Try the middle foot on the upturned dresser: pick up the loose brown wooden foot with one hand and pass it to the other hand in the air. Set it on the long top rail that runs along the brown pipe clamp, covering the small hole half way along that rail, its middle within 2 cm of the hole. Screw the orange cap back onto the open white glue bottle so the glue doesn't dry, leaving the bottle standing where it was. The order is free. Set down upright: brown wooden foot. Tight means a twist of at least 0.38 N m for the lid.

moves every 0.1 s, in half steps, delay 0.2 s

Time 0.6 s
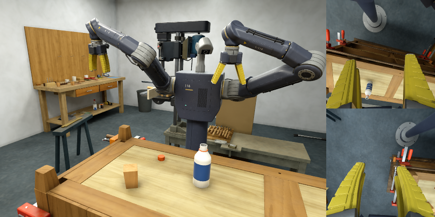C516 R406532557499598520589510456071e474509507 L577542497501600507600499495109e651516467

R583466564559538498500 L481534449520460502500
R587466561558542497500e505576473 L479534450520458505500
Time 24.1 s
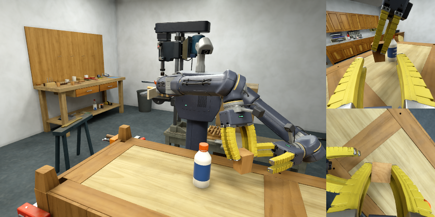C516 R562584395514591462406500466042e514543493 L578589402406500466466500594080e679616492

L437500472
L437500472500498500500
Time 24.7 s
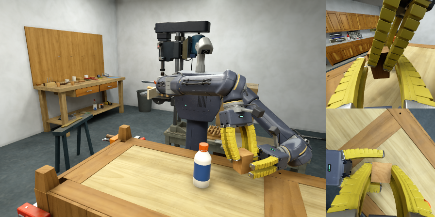C516 R562584395514591462406500466042e514543493 L560589394406500465465500594073e664616481

L500500500500500500500
hold
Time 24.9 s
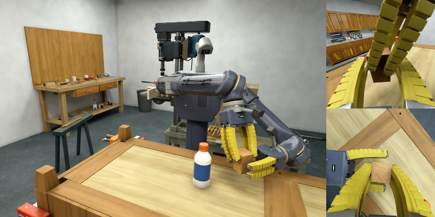C516 R562584395514591462406500466042e514543493 L560589394406500465465500594073e664616480

L500500500500500500460
hold
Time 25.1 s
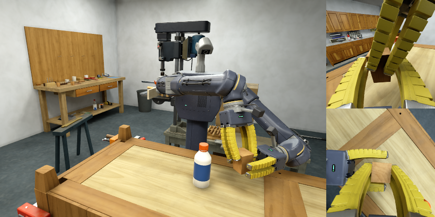C516 R562584395514591462406501466042e514543493 L560589394407500464464500593063e664616480

hold
hold
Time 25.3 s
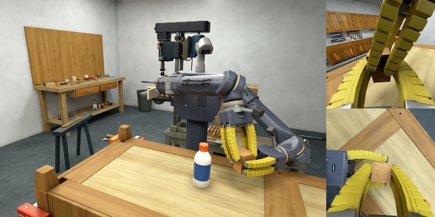C516 R562584395514591462406500466042e514543493 L560589394406500465465500594043e664616480

hold
R502500501500500500530
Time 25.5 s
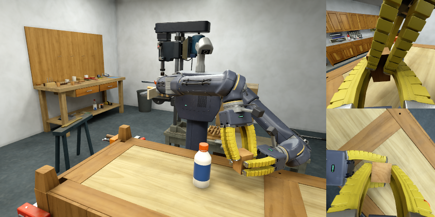C516 R562584395514591462406500466042e514543493 L560589394406500465465500594041e664616480

hold
hold
hold
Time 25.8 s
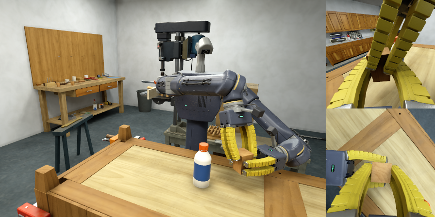C516 R562584395514591462406500466042e514543493 L560589394406500465465500594040e664617480

hold
hold
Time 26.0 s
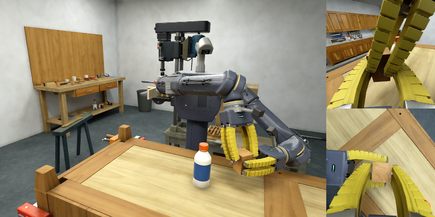C516 R562584395514591462406500466055e514543493 L560589394406500465465500594040e664616480

R500498500
R497488505
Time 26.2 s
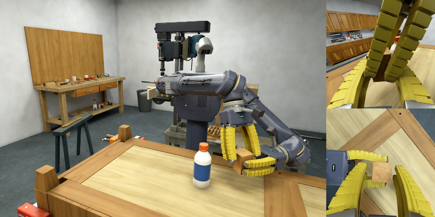C516 R562584395514591462406500466070e514543493 L560589394406500465465500594040e664616480

R496474511
R491452523
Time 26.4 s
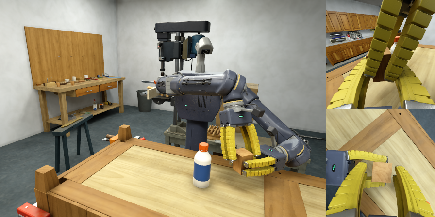C516 R562584395514591462406500466070e514543493 L560589394406500465465500594040e664616480

R489438533 L502500501
R481438556e418464505 L512500507500496500500
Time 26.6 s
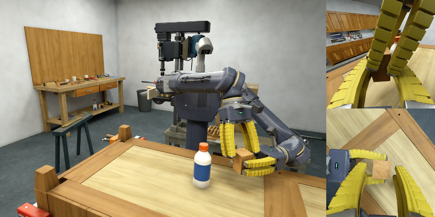C516 R562580397514591462406500467070e512541493 L560589394406500465465500594040e664616480

R476448576 L527502514500492500500
R472456590 L550504525500488500500
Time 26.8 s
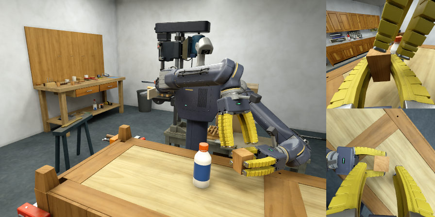C516 R560572403514591461406500467070e501535494 L561589394407500464464500593040e665616481

R472460597 L572506536500484500500
R475468592 L588506541500480500500
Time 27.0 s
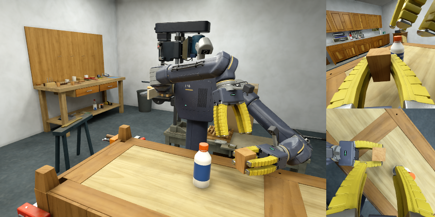C516 R557568410514591461406500467070e495533494 L564589396408500461461500592040e667616483

R478472580 L593508544500480500500
R483480560 L594508545500478500500
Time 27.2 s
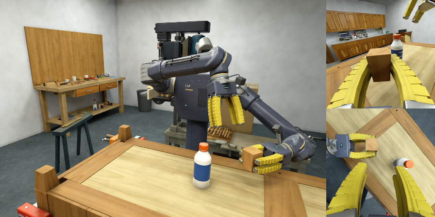C516 R555564420514591461406500467070e484530496 L572590400411500455455500589040e675615488

R488488539 L594508545500478500500
R495494520 L581506539500482500500
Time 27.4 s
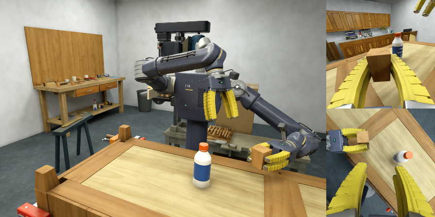C516 R552561428514591461406500467070e476527499 L582591405415500448448500585040e686612496

L567506533500486500500e561442555
R500500500 L558506528500486500500e541478557
